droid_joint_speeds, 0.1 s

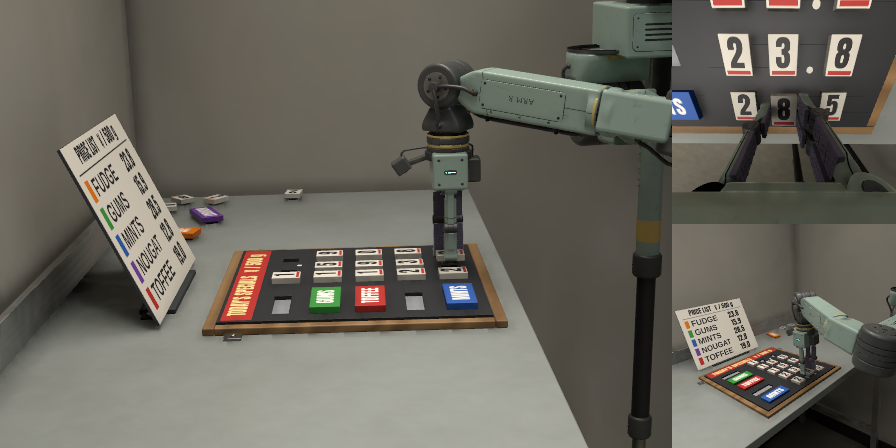R joints -99 93 77 133 79 97 -32, 516 183 49, 0 0 -100, -6 -100 0, 31. Torso joints 619. Base. Camera 742 1830 485, -3 -97 -23, -100 4 -4

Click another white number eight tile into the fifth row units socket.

[0.00, 0.00, 0.00, 0.00, 0.00, 0.00, 0.00, 0.81, 0.000, 0.000, 0.000, 0.00]
